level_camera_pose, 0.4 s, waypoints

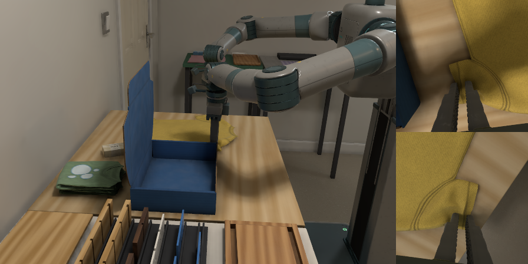R 69 542 1559, 0 100 0, -33 -1 94, 13. L 69 541 1215, 0 100 0, 15 0 99, 13. Base. Camera 557, 1 37 93, 100 -3 0
R517636640500600500467499594013 L517635554500600500515500599013 B500500500

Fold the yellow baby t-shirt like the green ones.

R517636640500600500467500594004 L517636553500600500515501599003
